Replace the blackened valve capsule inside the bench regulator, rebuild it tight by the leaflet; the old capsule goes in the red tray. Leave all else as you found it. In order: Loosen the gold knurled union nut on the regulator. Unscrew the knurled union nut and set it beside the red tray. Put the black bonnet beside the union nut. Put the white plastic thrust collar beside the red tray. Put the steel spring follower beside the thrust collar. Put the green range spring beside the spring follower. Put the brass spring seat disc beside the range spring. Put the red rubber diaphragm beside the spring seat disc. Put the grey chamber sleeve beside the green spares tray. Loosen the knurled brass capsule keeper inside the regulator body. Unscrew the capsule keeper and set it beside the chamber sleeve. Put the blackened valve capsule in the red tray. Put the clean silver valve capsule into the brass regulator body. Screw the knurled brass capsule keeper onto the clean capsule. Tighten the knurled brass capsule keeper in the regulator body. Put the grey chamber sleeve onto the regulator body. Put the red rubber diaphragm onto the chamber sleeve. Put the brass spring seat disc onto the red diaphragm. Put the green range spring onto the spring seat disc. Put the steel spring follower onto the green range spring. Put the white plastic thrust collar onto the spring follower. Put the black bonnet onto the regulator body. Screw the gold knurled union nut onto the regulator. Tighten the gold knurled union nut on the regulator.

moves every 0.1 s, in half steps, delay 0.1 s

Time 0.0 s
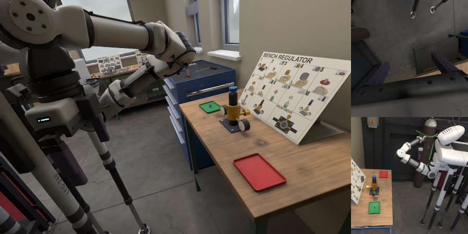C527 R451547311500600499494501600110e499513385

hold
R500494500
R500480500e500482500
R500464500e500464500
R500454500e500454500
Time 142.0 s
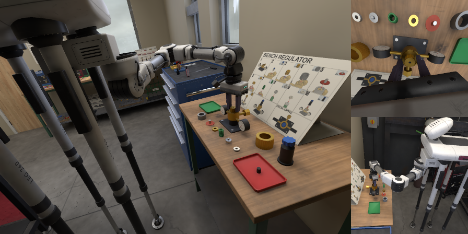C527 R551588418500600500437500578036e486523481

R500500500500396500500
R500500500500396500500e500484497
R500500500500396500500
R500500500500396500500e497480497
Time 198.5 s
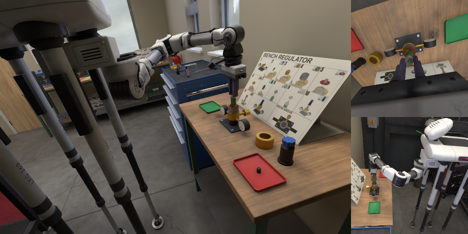C527 R551570418500600500477500597025e484513480

R500498500
R500484500
R503470494500500500520
R514470464
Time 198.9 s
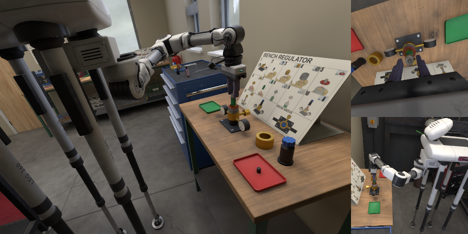C527 R551569418500600500477500597036e484513480

R523480429e556478462
R530494409e572482449
R534506402e578490443
R534512402e579500439
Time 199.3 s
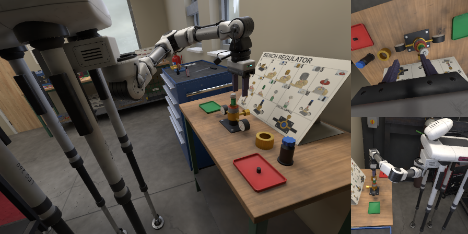C527 R555565405500600501477500597056e494509472

R533518400e576502434
R533522400e571504430
R533524403e567510428
R533526403e563518427
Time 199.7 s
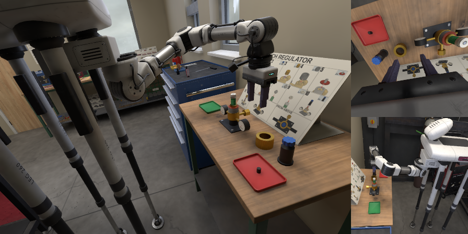C527 R562569383500600501477499597056e511509458

R530530403e558518423
R530536406e552520421
R529540413e545524425
R521540438e532522443
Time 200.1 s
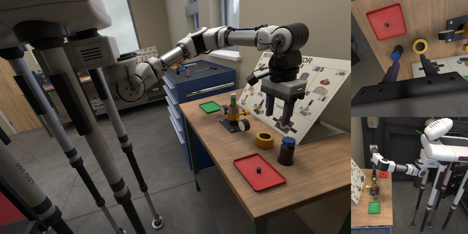C527 R569575362500600501477499597056e524513441

R514536464
R506522484
hold
hold
